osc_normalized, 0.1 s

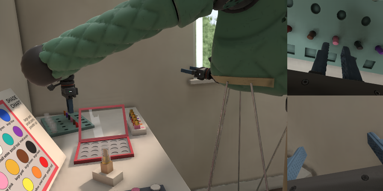R 510 -449 1004, 99 -2 17, -2 -100 1, 110. L 875 165 856, 0 0 -100, 91 -41 0, 23. Base. Camera -110 883 1155, 57 -79 -20, -82 -58 -5

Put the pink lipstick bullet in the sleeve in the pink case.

[0.000, 0.000, 0.000, 0.000, 0.000, 0.000, -1.00, -0.002, -0.002, -0.071, 0.000, 0.000, 0.000, 0.59, 0.000, 0.000, 0.000]
